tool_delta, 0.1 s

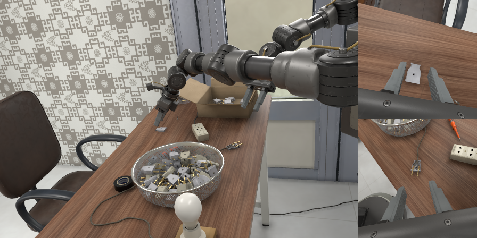R 190 472 1098, -51 71 -48, -68 0 73, 43. L -160 541 1239, -48 86 15, 30 0 95, 41. Camera 1335, -6 40 91, 99 14 0

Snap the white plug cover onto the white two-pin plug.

R500500500500500500500 L498500502500500501500
